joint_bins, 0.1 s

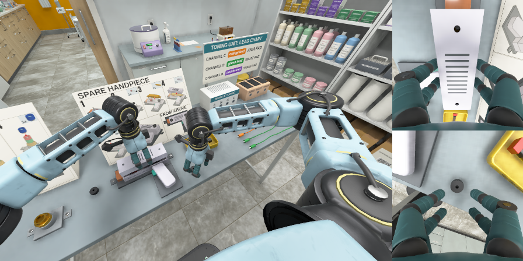R joints 81 60 -91 129 -99 86 -49, 367 -186 49, 0 0 -100, 48 -88 0, 40, tips 19 -28 131, 19 28 131, -19 28 131, -19 -28 131. L joints 78 9 -80 76 -103 95 66, 493 -17 71, 0 0 -100, 100 0 0, 52, tips 19 33 131, 19 -35 131, -19 -35 131, -19 34 131. Torso joints 693. Base. Camera 125 -41 534, 61 -34 -72, -49 -87 0

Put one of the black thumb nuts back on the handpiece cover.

128 128 128 128 128 128 128 92 128 128 128 128 128 128 128 128 128 128 128 128 128 128 128 128 128 128 128 86 128 128 128 128 128 128 128 128 128 128 128 128 128 128 128 128
